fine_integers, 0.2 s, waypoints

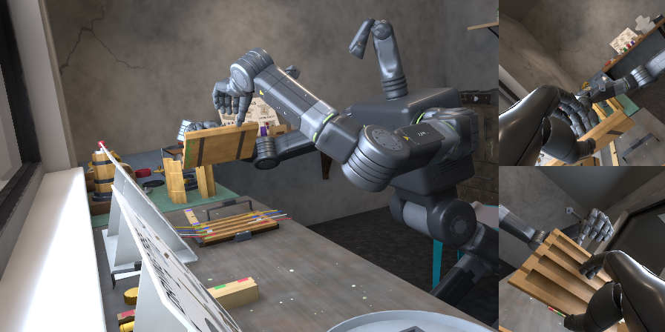R 557 -99 215, -7 78 -63, -6 62 78, 67, tips 15 7 125, 23 89 125, 6 89 125, -10 43 56, -22 42 51. L 514 -12 310, 6 -57 -82, 1 82 -57, 34, tips 15 -23 124, 21 -72 125, 4 -71 125, -12 -72 122, -28 -74 109. Base. Camera 793 1083 390, -26 -95 -18, -95 28 -12
55704,-9920,21537,1345,-27964,-13430,6655,1453,738,12461,2325,8874,12530,600,8913,12495,-1011,4335,5562,-2210,4187,5098,51396,-1238,30986,-160,29424,-9129,3383,1481,-2269,12437,2117,-7160,12543,424,-7144,12498,-1249,-7179,12160,-2786,-7420,10933,0,0,0

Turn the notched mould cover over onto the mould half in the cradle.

55713,-9944,21598,1218,-27989,-13430,5240,1808,5538,11162,2161,6201,12221,619,6462,11985,-1022,4362,5536,-2171,4191,5112,51472,-3034,27853,-127,29514,-8957,3391,1494,-2245,12440,2110,-7197,12534,351,-7178,12538,-1252,-7203,12158,-2770,-7411,10966,14,-29,4
